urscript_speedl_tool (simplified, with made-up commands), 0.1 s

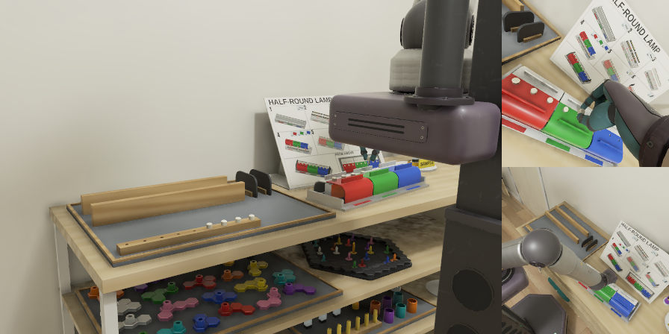R 344 256 1304, 0 100 0, -63 0 78, 2, tips 15 34 124, 16 57 126, 6 44 65, -10 42 58, -22 41 52. Base. Camera 369, 0 22 98, 100 -1 0

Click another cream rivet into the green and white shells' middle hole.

speedl(in_tool([-0.020, 0.000, 0.050, -0.03, 0.02, -0.02]), a=5)
rq_move(255)
set_thumb([0.000, 0.000, 0.000])
set_index([0.000, 0.000, 0.000])
set_middle([0.000, 0.000, 0.000])
set_ring([0.000, 0.000, 0.000])
set_little([0.000, 0.000, 0.000])
set_base([0.000, 0.000, 0.00])
